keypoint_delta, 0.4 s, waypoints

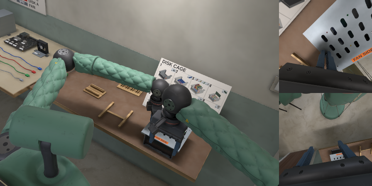R 173 693 611, -1 100 0, -86 0 52, 80. L 191 944 995, -1 100 0, 12 0 -99, 8. Base. Camera 1034, 8 61 79, 99 -13 0

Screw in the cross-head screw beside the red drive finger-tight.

R500500500 L500501500501501484499501514 B500500500
